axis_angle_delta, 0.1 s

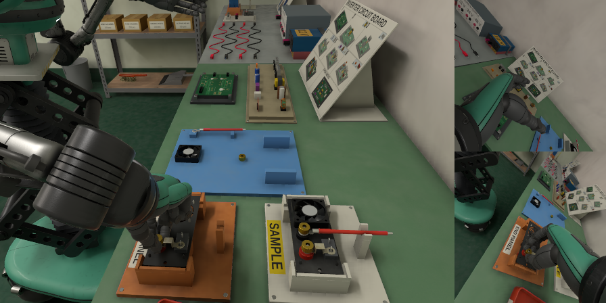R 276 -611 56, 1 0 -100, 42 91 1, 4, tips 11 38 124, 24 55 125, 6 59 126, -10 43 56, -22 42 51. L 447 10 268, 41 -89 -21, -88 -45 13, 96, tips 15 12 123, 21 -106 124, 4 -106 125, -13 -107 122, -28 -104 102. Camera 301 -926 399, 21 80 -56, 96 -27 -3

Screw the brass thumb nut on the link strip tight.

right position: 0.0 0.0 0.0; rotation: -0.46 0.01 -0.89 0.2; gripper: 0.6; thumb: 0.0 -0.1 0.0; index: 0.0 0.1 0.0; middle: 0.0 0.1 0.0; ring: 0.0 -0.1 0.0; little: 0.0 0.0 0.1
left position: 0.0 0.0 0.0
